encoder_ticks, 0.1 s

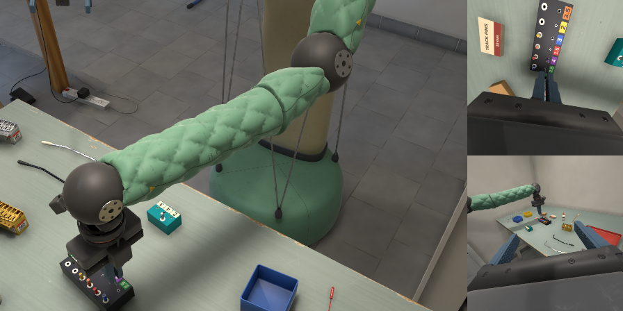R joints -26 25 22 130 -84 44 -65, 544 -371 261, 77 63 -7, 63 -77 11, 110. L joints 51 3 -32 50 29 -94 96, 991 78 86, 0 -4 -100, -96 27 -1, 5. Torso joints 830. Camera 1336 475 831, -65 -32 -69, -45 89 1
1758,2332,2298,3523,1092,2551,1312,110,2633,2087,1689,2617,2375,975,3139,5,830

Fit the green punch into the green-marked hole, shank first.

1758,2332,2298,3523,1092,2551,1313,110,2630,2087,1689,2610,2373,983,3136,0,830
